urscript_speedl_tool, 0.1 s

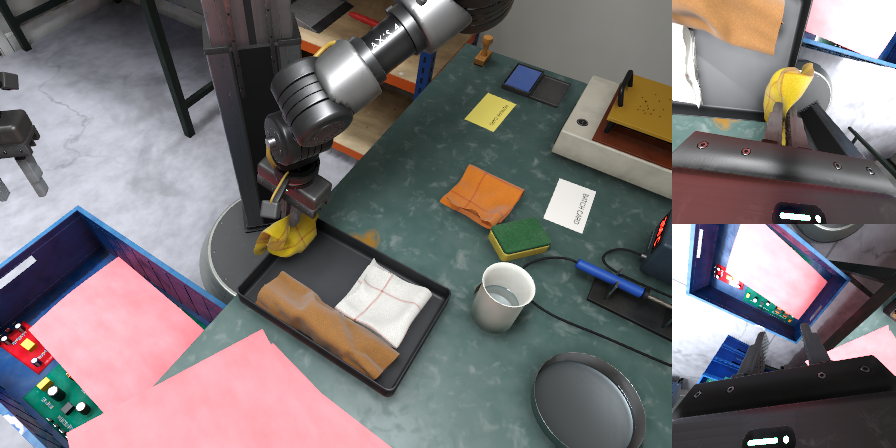R -474 531 477, 2 99 -10, 99 0 16, 45. L -77 636 508, -13 99 9, -81 -16 56, 6. Base. Camera 741, 0 79 61, 100 0 0

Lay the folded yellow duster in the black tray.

speedl(in_tool([0.000, 0.000, 0.000, 0.00, 0.00, 0.00]), a=5) # right
rq_move(150) # right
speedl(in_tool([0.001, -0.050, 0.023, 0.00, 0.00, 0.00]), a=5) # left
rq_move(244) # left
set_base([0.000, 0.000, 0.00])
